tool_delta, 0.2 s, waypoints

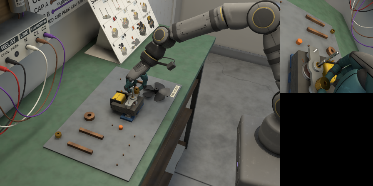R 7 676 833, 0 100 0, -91 0 -42, 8, tips 14 24 91, 15 52 92, 5 37 59. Base. Camera 1608, 2 63 77, 100 -3 0

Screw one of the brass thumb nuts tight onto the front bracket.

R501501500500500500505t500497500i499506500m500499503 B501501500
